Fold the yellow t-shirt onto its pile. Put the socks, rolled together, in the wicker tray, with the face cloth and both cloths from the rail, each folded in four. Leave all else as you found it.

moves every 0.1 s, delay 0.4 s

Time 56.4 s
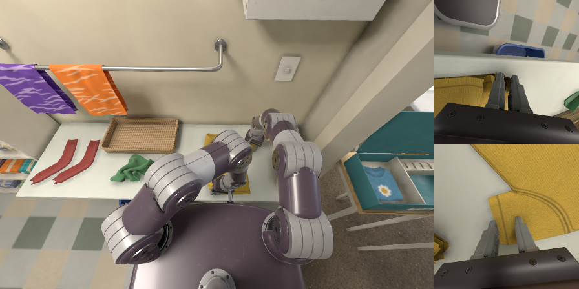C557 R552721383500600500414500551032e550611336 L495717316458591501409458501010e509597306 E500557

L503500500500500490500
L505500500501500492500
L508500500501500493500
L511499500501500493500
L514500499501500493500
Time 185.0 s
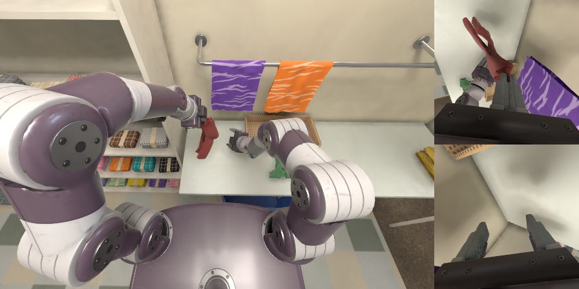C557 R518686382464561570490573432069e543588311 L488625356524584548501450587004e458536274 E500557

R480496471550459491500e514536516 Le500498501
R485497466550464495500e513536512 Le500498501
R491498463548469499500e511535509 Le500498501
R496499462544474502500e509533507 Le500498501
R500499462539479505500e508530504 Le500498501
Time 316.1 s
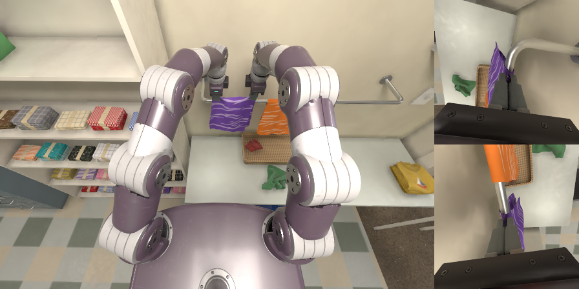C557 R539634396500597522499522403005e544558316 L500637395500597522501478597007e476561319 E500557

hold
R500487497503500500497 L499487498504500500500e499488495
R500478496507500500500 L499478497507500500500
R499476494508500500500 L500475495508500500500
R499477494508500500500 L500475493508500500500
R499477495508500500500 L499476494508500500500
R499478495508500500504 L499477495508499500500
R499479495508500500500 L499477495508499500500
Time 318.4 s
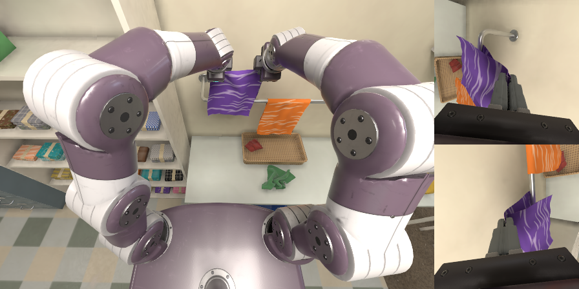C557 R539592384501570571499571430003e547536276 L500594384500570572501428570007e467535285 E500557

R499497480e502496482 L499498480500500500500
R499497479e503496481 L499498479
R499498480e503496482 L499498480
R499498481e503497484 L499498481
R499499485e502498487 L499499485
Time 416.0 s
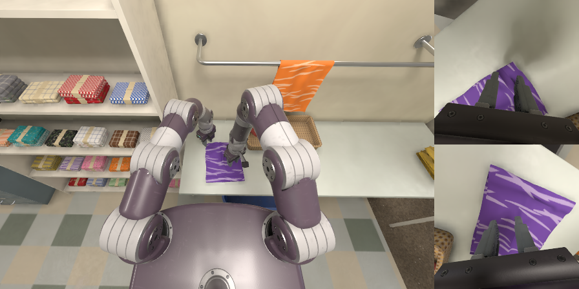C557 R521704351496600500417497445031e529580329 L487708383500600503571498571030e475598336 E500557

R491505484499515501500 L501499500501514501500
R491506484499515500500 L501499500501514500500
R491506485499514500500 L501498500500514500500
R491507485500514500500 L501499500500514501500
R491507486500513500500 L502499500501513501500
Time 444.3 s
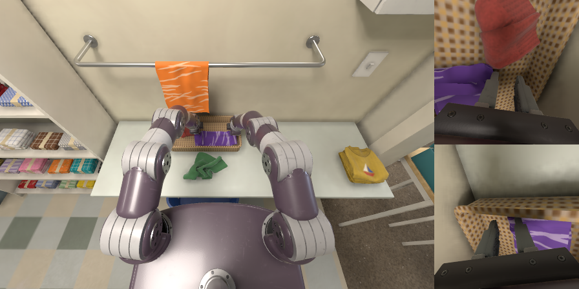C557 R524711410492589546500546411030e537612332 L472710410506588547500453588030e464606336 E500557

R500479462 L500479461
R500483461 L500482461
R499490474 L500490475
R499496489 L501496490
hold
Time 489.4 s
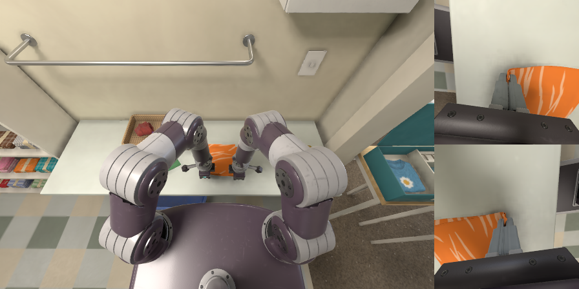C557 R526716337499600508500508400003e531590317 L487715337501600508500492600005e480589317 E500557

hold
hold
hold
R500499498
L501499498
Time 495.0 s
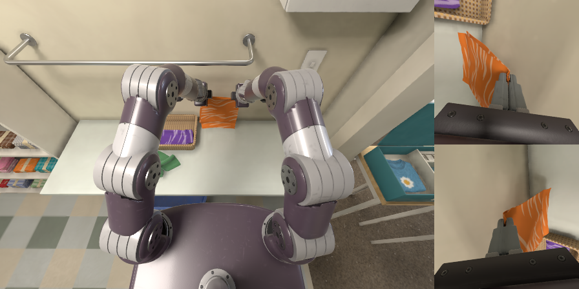C557 R526648409493575566500566425003e539561317 L486648409510575566500434575005e469560319 E500557

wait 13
L500499499
hold
hold
hold
hold
hold
hold
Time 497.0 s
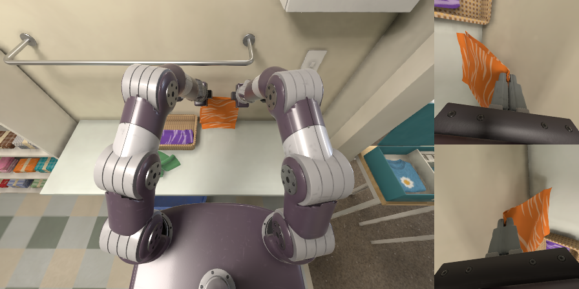C557 R526648409493575566500566425003e539561317 L487648409510575566500434575005e469560319 E500557

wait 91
R500507499 L500507498
R500514498499500500500 L500514498499500500500
R500516498 L500516498
R500515498499500500500 L500515498499500500500
R500513497499500500500 L500513497499500500500
R500511496499500500500 L500511496498500500500
R500509493498500500500 L500509493498500500500
R500507491497500500500 L499508490497500500500
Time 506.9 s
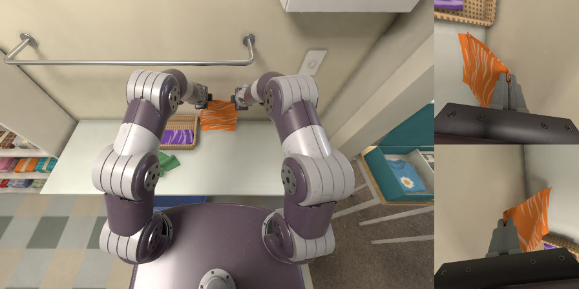C557 R526654409493575565500565424003e539565318 L487654409509576565500435576005e469564320 E500557

R500506487496500500500 L499506487497500500500
R500506485496500500500 L500506485496500500500
R500505485497500500500 L500505485496500500500
R500504487497500500500 L500505486497500500500
R500504487497500499500 L500504487497500500500
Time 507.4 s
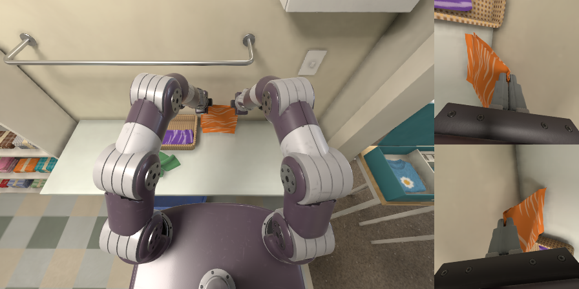C557 R526659407493578562500562422003e538567319 L486659406509578562500438579005e469566321 E500557

R499503487497501499500 L499503487497500500500
R499503487497501500500 L499504486497499500500
R500503486496500500500 L500504486497499500500
R500504486496500500500 L500504486496500501500
R500504486496500500500 L500504486496500501500
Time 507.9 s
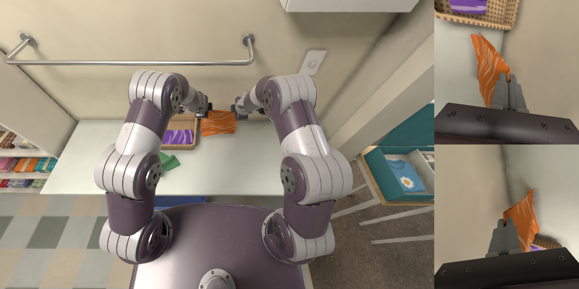C557 R526662400493582557501557418003e538565319 L487662400509582557500443582005e470564320 E500557

R500504487496500500500 L500504487496500500500
R500504486496500500500 L500504486496500500500
R499505485496500499500 L499505485496500500500
R499505485496500499500 L499506485496500500500
R500506484496500500500 L500507483495500500500
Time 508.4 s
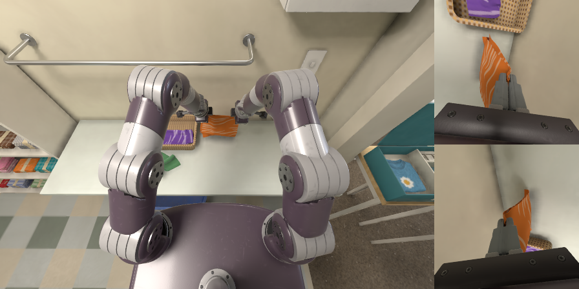C557 R526664394494585552500552414003e538562319 L487664393508585551500448586005e470561320 E500557

R500508483495500500500 L500508483495500501500
R500509482495500500500 L500510482495500501500
R500510481495500500500 L500511481495500500500
R500512479494500500500 L500512479494500500500
R500515476493500499500 L500514477493499501500
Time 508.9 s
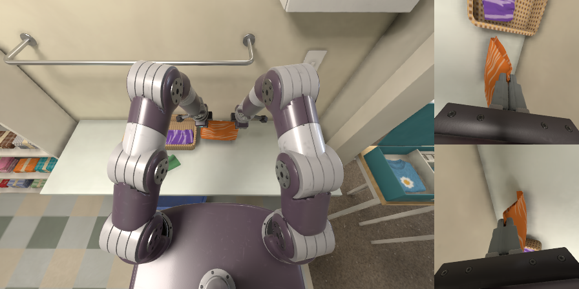C557 R526667387494589545500545411003e537560319 L487667386508589545500455589005e471559320 E500557

R500516475493500499500 L500517474492499501500
R499516476493500499500 L500517475493500501500
R499511483 L500511483495500500500
R500504492498500500500
R500500497
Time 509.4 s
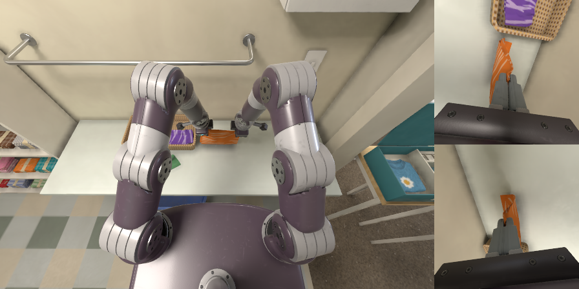C557 R526674377495593536501536407003e536559321 L487673376506593536499464593005e473560321 E500557

hold
hold
hold
hold
hold
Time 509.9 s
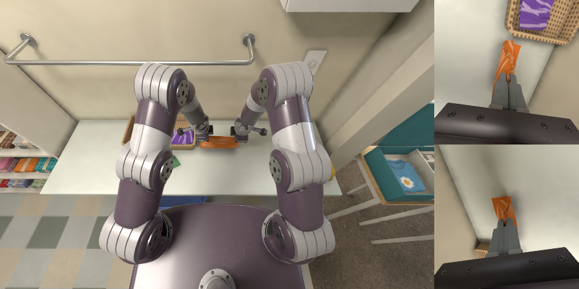C557 R526677371496595531500531405003e535560322 L487677371506595530499470595005e473561322 E500557

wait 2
R500509488498500500490 L500508489498500500490
R500518479496500499500 L500517479496500501500
R500521475495501499500 L500521475495500501500
R500521474495501499500 L500522474495500502500
R500522474495500499500 L500522474496500502500
R500522475495500499500 L500521475496500501500
R500521475495500499500 L500521475496499501500
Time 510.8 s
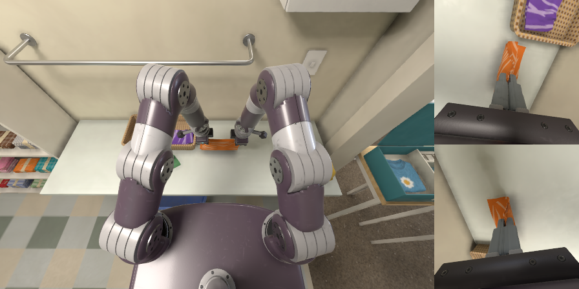C557 R526681368496596528501528404003e535562322 L487681367506596527500473596005e474562322 E500557

R500520476495500499500 L499522476495499501500
R500520477495500499500 L499521477495500501500
R500521477496500500500 L500521477
R500522476497500500500 L500522476497500500500
R500521475497500500500 L500521475497500500500
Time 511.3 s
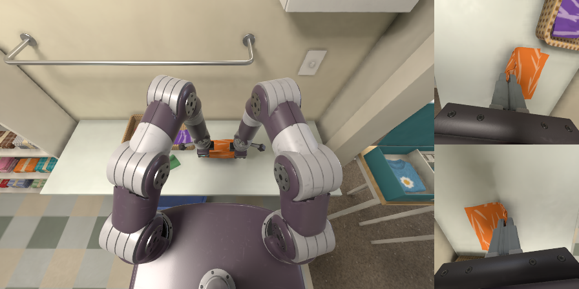C557 R526693356498598519500519402003e533570321 L487692355503598519500481598005e477570322 E500557

R500520477497500499500 L499521476497500501500
R500520479497500499500 L499520479497500501500
R501518482497500500500 L500518483497500500500
R500516486497500500500 L500517486497500500500
R500514489497500500500 L500515489497500501500
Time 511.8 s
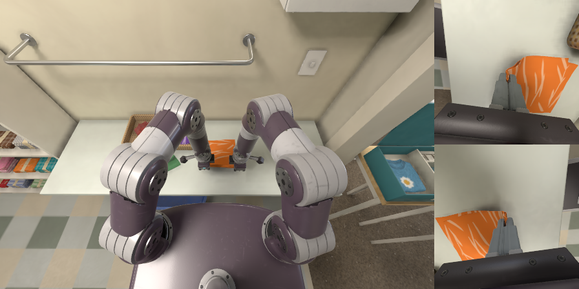C557 R526704344499599512501512401003e532580319 L487704344502599512500488599005e479579320 E500557

R500513491497500500500 L500513491497500501500
R500511493497500500500 L500510493497500500500
R500509494497500499515 L500509495497500500512
R500505493 L499505493
R500501491499500500509 L500502491499500500512
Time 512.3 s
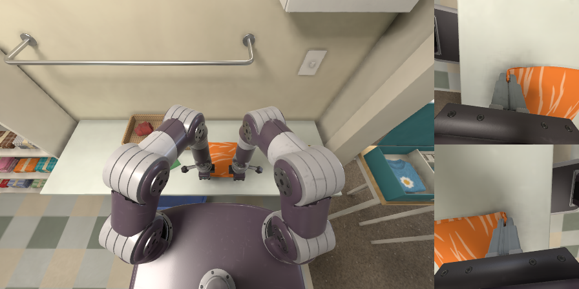C557 R526714336499600506501506400003e530588318 L487714335501600506500494600005e481588319 E500557

R500499491 L500499490
R500499491500500500508 L500499492500500500508
R500499494 L500499494
R500500495 L500499495
R500500495 L499500494
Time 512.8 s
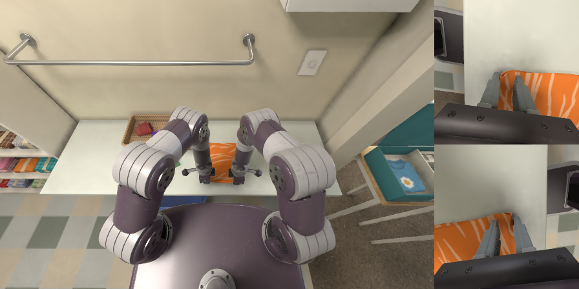C557 R526718332500600502501502400027e529592320 L487718332500600502500498600026e483591321 E500557

R500499494 L500500495
R500499494 L500499494
R500498495 L500498494
R500494496 L500493496
R500488498 L499488498
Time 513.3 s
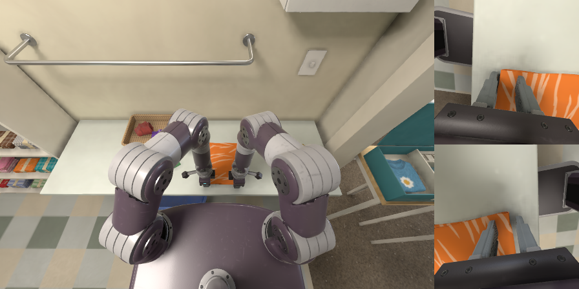C557 R526718329500600502501502400035e529592317 L487718329500600502500498600034e482591318 E500557

R500480502 L499480502
R500477504 L500477504
R500484503 L500484503
hold
hold
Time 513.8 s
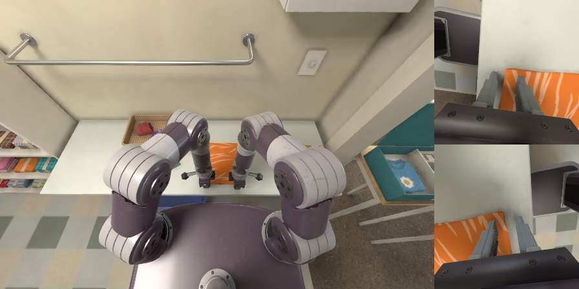C557 R526716328500600502501502400035e529589316 L487715327500600502500498600034e482589317 E500557

hold
R500499500500507500500 L502497509500506500506
R500499501500514501500 L504495518500513500512
R500499503500516501500 L504496521500515500500
R501500502499515500500 L504497520500514500500
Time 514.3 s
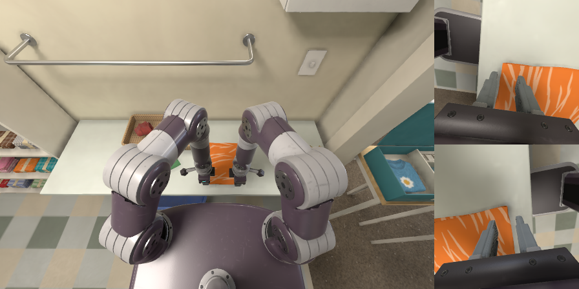C557 R526709329500600502501502400035e529583317 L487709329500600502500498600034e482583318 E500557

R500499501500511500500 L503498513500509500500
L502498505501504500500
L501498501501501500500
hold
R500500499
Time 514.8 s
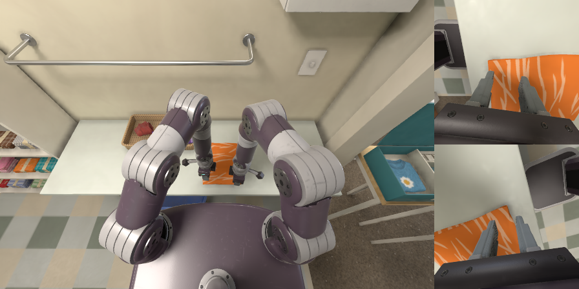C557 R526709330500600501480501402035e529583319 L488708337501600501519499598046e484581327 E500557

hold
hold
hold
hold
L500499499e498501495
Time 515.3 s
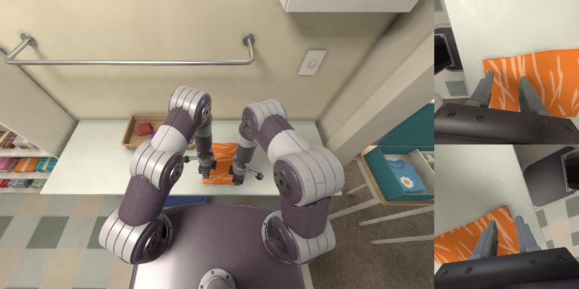C557 R526709330500600502476501403035e529583319 L489707338500600501523499597046e485581328 E500557

Le496502491
Le494503487
L500499500500500500506e491504481
R500499500500505500500 L501498505500504500500
R500499501499511500500 L504497514500511500507
R501499501499516501500 L505498520499515501500e489509483
R501500502500517501500 L506498522498516501506
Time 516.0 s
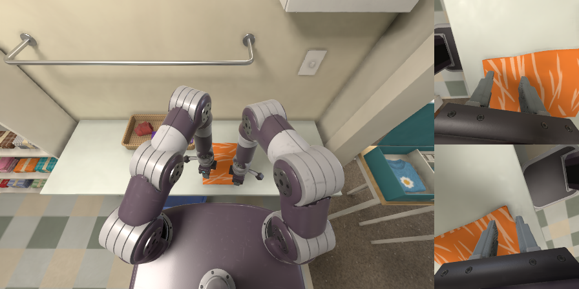C557 R526709330500600502476501403035e529583319 L489707338501600501523499597046e485581328 E500557

R501500501500517500500 L507498520496516501500e488513483
R500498502500516500497 L508496522495516500506
R500500500499516500500 L511497519495518498500
R500498502500516501500 L511495521498518498504
R501500501500517501500 L507500520500517500500
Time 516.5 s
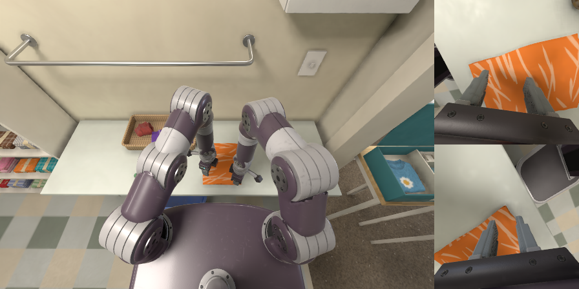C557 R527711331499600500456500410035e530584321 L490708345500600504541496591064e485582330 E500557

R501500501499517500500 L507500520501517500503
R500499501499517500500 L508501521501517500500
R500499501500516500500 L509502521500517500503
R501499502500516500500 L510503522500517500500
R501500502500516501500 L510504522501517500504
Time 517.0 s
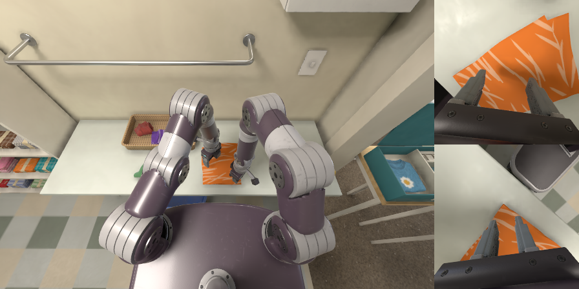C557 R527709332498600501431499427032e530582324 L494707356500600499566501575074e484585331 E500557

R500500501500516501500 L510505521501517500500
R500499501500517500500 L510505519501517499503
R500499502499517500500 L509506517501517499500
R500499502499516501500 L507506514501517500503
R501500501500516501500 L505506510501517500500e502516503
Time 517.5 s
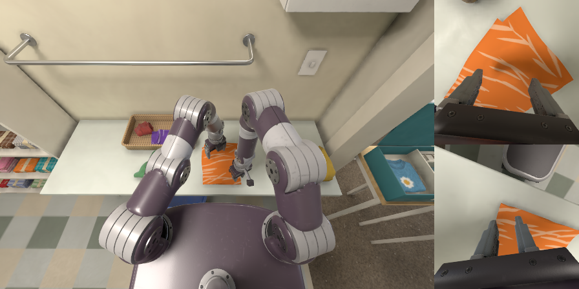C557 R527709334498600500413498452032e530582328 L499709368500600499586501551084e485593333 E500557

R501500502500516500500 L504506507501517500500
R500499501500512500500 L502506503501512500500
L500507500
L500507500
L499508499e499509501
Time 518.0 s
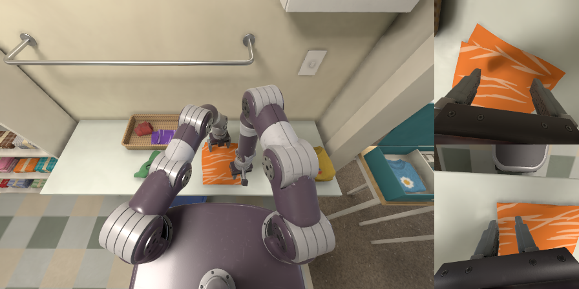C557 R527709335497600500402497480032e530582331 L503712377500600499598500521090e486603334 E500557

L500507499e499509501
L500507499e500509501
L500506499e500507501
Le499505500
L500499500500501500500e499503501
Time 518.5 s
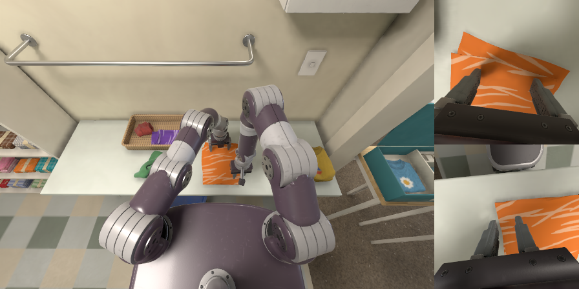C557 R527710336496600500400496491032e530582332 L504717378500600500599500511090e486608334 E500557

L501499501500502500500e499505500
L503499503500502500500
L503500503500502500500
L503499503500502500500e500506500
L503499503500502500500
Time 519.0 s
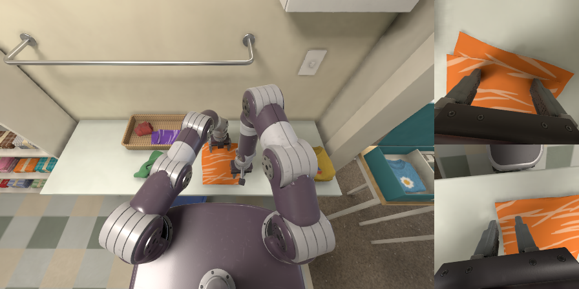C557 R527709336496600500400496491032e530582331 L504719378500600500599500510090e486610335 E500557

L503499503500503500500
L503499503
L503499503501502499500e500506499
L503499503501502500500
L502500502500502500500
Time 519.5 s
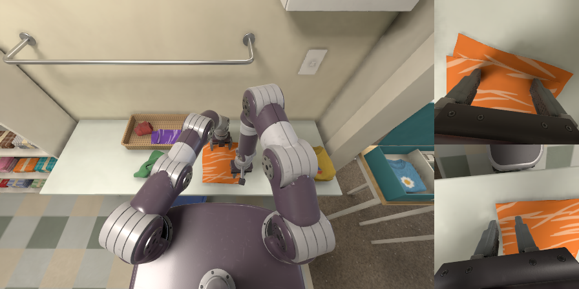C557 R527708336496600500400496491032e530581331 L506718380500600500600500507090e486612334 E500557

Le501502501
L499495499e500495501
L499489498500500500490e500489501
L500483499500500500470e500484500
L500479499e500482500
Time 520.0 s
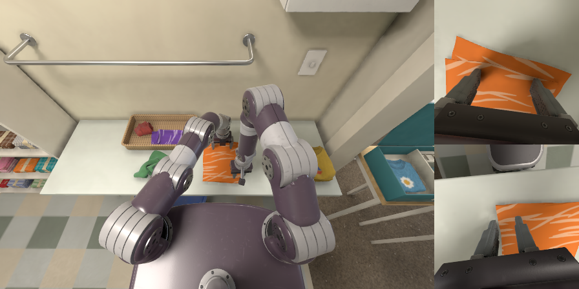C557 R527709336496600500400496491032e530582331 L508719382500600500600500502090e487616334 E500557

L500482499
Le499495499
L499498499e499501499
Le499502500
Le499502500
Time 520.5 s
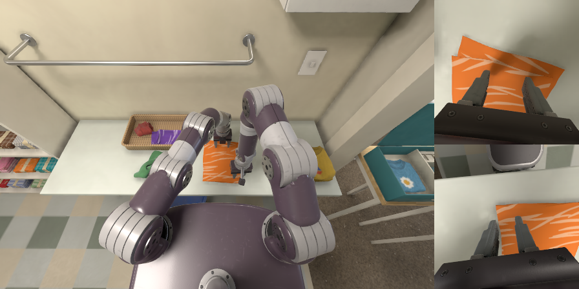C557 R527710336496600500400496491032e530582331 L508713382500600500600500502060e487610334 E500557

Le499500500
Le500501499
Le499500499
Le499500499
Le499501500
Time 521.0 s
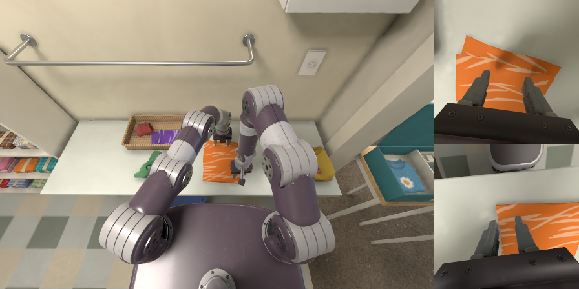C557 R527710336496600500400496491032e530582331 L507711382500600500600500502060e487608334 E500557

Le500501499
Le499500499
L499498499e500501500
Le500501500
Le499501500
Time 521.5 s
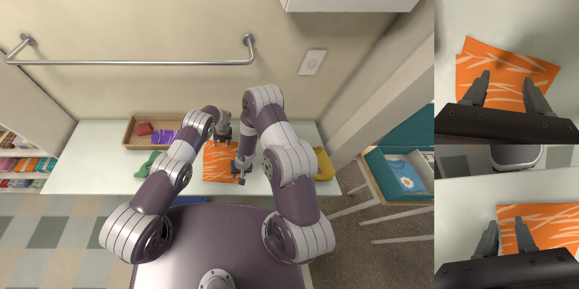C557 R527709336496600500400496491032e530582331 L507711382500600500600500502060e487608334 E500557

Le500502500
L500499499e500502500
hold
hold
R501499501500496498497 L493499500501500500494
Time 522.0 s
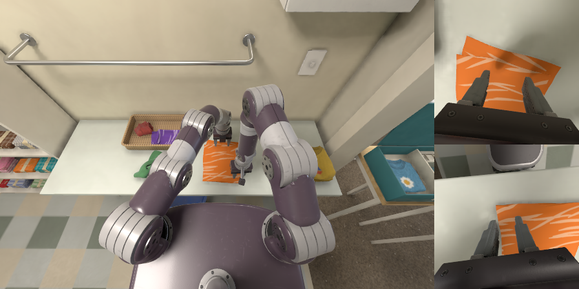C557 R527709336496600500400496491032e530582331 L507711382500600500600500502060e487607334 E500557

R501498503500492496500 L486500500501500500488
R501497505500488497500 L483500500500500499500
R501497508501485499500 L483501500500500499494
R501498513501483500500 L483501501
R502498515500482500500 L484501501500500500494
R502498517500483500500 L485500501
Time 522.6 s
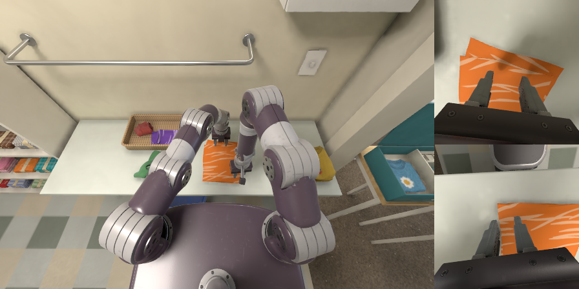C557 R528709337499600500401499485029e530582330 L505711383500600500600500502048e485606335 E500557

R502499517500485500497 L485500500500500500494
R502499518499485500497 L485500500
R502498520499483501500 L484500501500500500494
R502498520500482501500 L484500501
R502499520501482500500 L484500501
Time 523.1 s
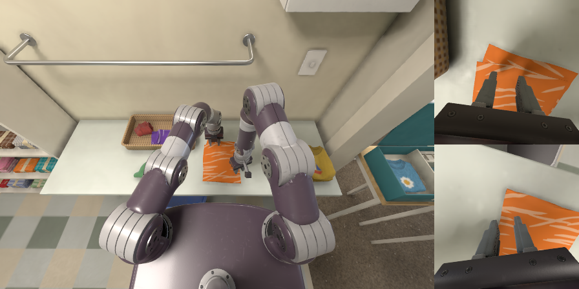C557 R529708344500600501410500456029e531581333 L496712383501600500600499502036e480604336 E500557

R501499518501483500500 L488500500
R500499517500485500500
R500500517500486500500 L499499498500500500500
R500500517501486500500
R500501516501486500500 L500499499
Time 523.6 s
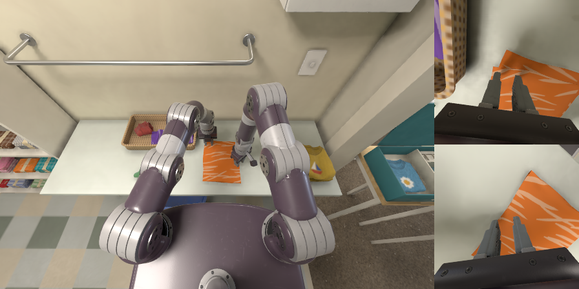C557 R530708354500600500428500431026e533583335 L488712384501600500600499502024e475604338 E500557

R499501516501486500500
R499502516500485500500
R499502516500485500500
R499503516501486500500
R499503516501486500500
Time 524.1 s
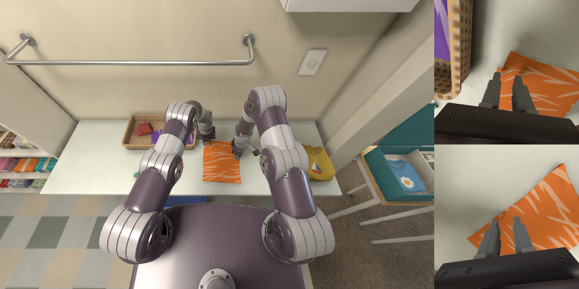C557 R530708364500600500449500414026e535586336 L487712384502600500600498502024e474603338 E500557

R499503516500486500500
R499503516500486500500
R499504516501486500500
R498504515501486500500
R498502510501490500500
